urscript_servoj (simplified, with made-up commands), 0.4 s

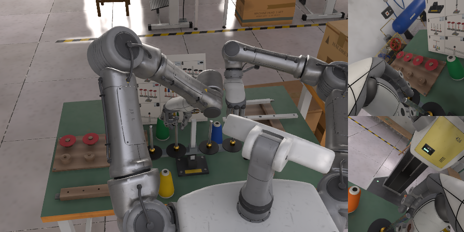R joints 94 46 -72 90 138 -105 -101, 557 -117 223, 0 -1 -100, -99 15 0, 17, tips 16 34 134, 26 67 135, 7 67 135, -11 43 71. L joints 133 38 -116 122 104 -81 156, 552 95 224, 0 1 -100, -44 -90 -1, 17, tips 16 -34 134, 26 -68 135, 7 -67 135, -11 -43 71. Torso joints 560. Base. Camera -358 210 1028, 76 -9 -64, -12 -99 -1
right: servoj([1.6476, 0.8083, -1.2510, 1.5633, 2.4089, -1.8337, -1.7677])
right: rq_move(213)
right: set_thumb([0.016, 0.034, 0.134])
right: set_index([0.026, 0.067, 0.135])
right: set_middle([0.007, 0.067, 0.135])
right: set_ring([-0.011, 0.043, 0.071])
left: servoj([2.3170, 0.6615, -2.0295, 2.1338, 1.8213, -1.4106, 2.7270])
left: rq_move(213)
left: set_thumb([0.016, -0.034, 0.134])
left: set_index([0.026, -0.068, 0.135])
left: set_middle([0.007, -0.067, 0.135])
left: set_ring([-0.011, -0.043, 0.071])
set_torso([0.560])
set_base([0.000, 0.000, 0.0000])

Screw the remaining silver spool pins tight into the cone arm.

right: servoj([1.6471, 0.8097, -1.2505, 1.5632, 2.4126, -1.8199, -1.7463])
right: rq_move(229)
right: set_thumb([0.017, 0.039, 0.134])
right: set_index([0.026, 0.063, 0.135])
right: set_middle([0.007, 0.063, 0.135])
right: set_ring([-0.011, 0.044, 0.070])
left: servoj([2.3129, 0.6704, -2.0297, 2.1349, 1.8100, -1.4050, 2.7012])
left: rq_move(225)
left: set_thumb([0.017, -0.038, 0.134])
left: set_index([0.026, -0.065, 0.135])
left: set_middle([0.007, -0.063, 0.135])
left: set_ring([-0.011, -0.044, 0.071])
set_base([0.000, 0.000, 0.0002])
